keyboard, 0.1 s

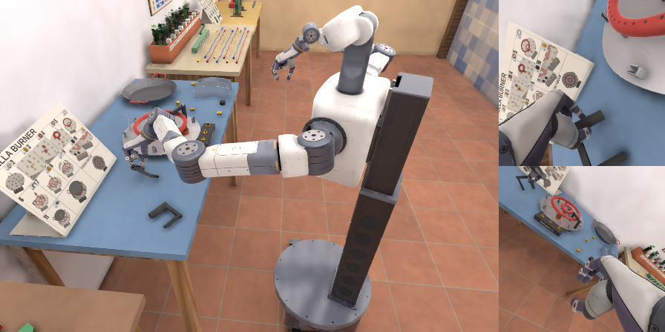R 151 600 1400, 0 100 0, -99 0 13, 34, tips 15 22 124, 24 71 125, 6 71 125, -10 40 66, -22 40 60. L -437 764 950, -10 92 -39, 97 0 -24, 6, tips 16 -32 124, 15 -61 125, 7 -45 63, -10 -42 56, -22 -42 51. Base. Camera 819, 0 63 78, 100 1 0

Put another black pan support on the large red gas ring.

R> x1 L> d2 k2 e1 j1 x6
